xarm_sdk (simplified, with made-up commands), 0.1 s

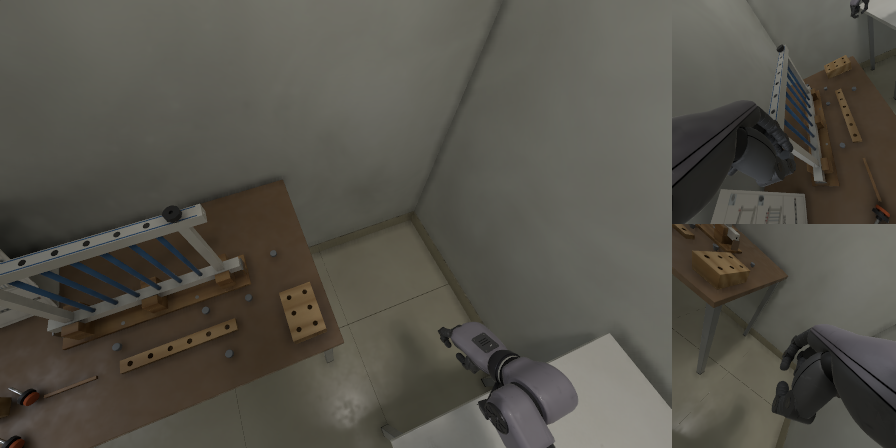R 288 -291 106, 0 0 -100, 94 35 0, 7, tips 16 31 108, 22 62 110, 5 44 74, -11 40 66, -27 38 59. L 406 699 364, 0 0 -100, -62 78 0, 10, tips 15 -34 124, 21 -58 125, 5 -60 125, -12 -43 56, -28 -40 51. Base. Head -6 60. Camera 226 -7 854, 50 -6 -87, -11 -99 0
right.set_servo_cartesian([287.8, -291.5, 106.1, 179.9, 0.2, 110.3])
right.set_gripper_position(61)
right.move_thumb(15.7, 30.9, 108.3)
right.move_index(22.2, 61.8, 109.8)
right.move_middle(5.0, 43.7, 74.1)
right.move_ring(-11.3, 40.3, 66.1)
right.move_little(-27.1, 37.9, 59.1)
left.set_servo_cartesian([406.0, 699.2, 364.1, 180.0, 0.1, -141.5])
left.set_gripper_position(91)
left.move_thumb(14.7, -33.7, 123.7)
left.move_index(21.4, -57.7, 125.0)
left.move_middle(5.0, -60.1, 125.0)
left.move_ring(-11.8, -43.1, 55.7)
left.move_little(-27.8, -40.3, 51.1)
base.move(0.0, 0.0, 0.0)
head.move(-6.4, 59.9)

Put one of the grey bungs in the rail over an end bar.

right.set_servo_cartesian([287.8, -291.5, 106.4, 179.8, 0.1, 110.3])
right.move_thumb(15.8, 30.9, 108.3)
right.move_index(21.7, 61.2, 109.8)
right.move_middle(5.0, 43.9, 73.5)
right.move_ring(-11.5, 40.3, 66.2)
right.move_little(-27.3, 37.8, 58.6)
left.set_servo_cartesian([432.1, 673.9, 406.5, 180.3, 0.1, -139.8])
left.set_gripper_position(0)
left.move_thumb(17.2, -57.1, 114.3)
left.move_index(20.4, -45.2, 119.9)
left.move_middle(5.0, -46.6, 118.5)
left.move_ring(-11.6, -42.5, 56.0)
left.move_little(-27.5, -40.1, 51.2)
